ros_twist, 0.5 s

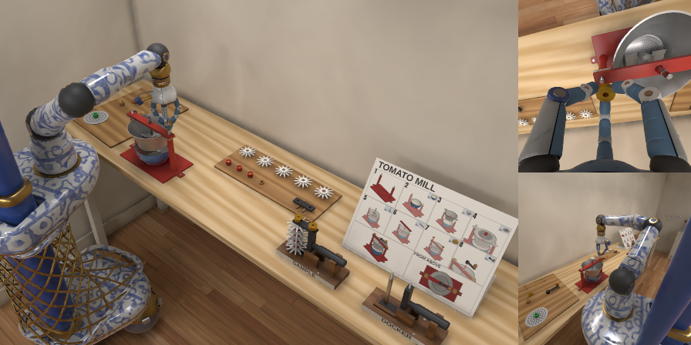R 292 -320 1019, -1 -1 -100, 86 52 -1, 23, tips 0 -18 146, 17 10 146, -17 10 146. Base. Camera -927 -1212 1987, 71 32 -63, 40 -91 0

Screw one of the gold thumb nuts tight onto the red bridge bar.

twist: {linear: {x: -0.004, y: -0.005, z: -0.005}, angular: {x: 0.00, y: 0.00, z: 0.01}}
gripper: {position: 0.008}
thumb: {thumb_x: 0.000, thumb_y: 0.000, thumb_z: 0.000}
index: {index_x: 0.000, index_y: 0.000, index_z: 0.000}
middle: {middle_x: 0.000, middle_y: 0.000, middle_z: 0.000}
cmd_vel: {linear: {x: 0.000, y: 0.000}, angular: {z: 0.000}}
